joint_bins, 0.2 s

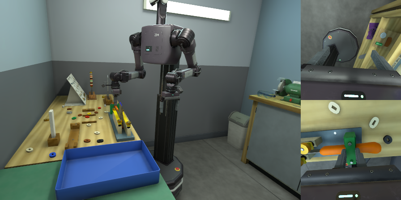R joints -21 8 -16 116 26 -93 23, 328 -184 877, 1 0 -100, -51 -86 0, 23. L joints -47 -3 2 135 7 -88 59, 222 241 911, 0 0 -100, 93 -36 0, 110. Torso joints 870. Base. Camera 1120 819 1252, -74 -62 -26, -65 76 5

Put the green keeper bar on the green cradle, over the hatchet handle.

128 128 128 128 128 128 128 76 128 128 128 128 128 128 128 255 128 128 128 128
